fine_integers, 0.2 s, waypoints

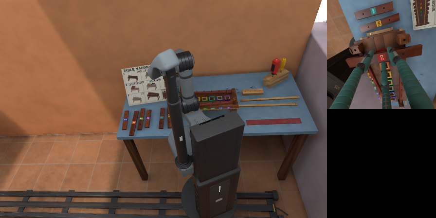R 421 -4 206, -2 1 -100, 99 13 -2, 49. Base. Camera -670 317 1329, 68 -11 -73, -32 -94 -15
42134,-433,20648,-20549,-23505,126,4876,0,0,0

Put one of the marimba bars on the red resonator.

42134,-433,20548,-20549,-23504,126,5896,-2,0,0
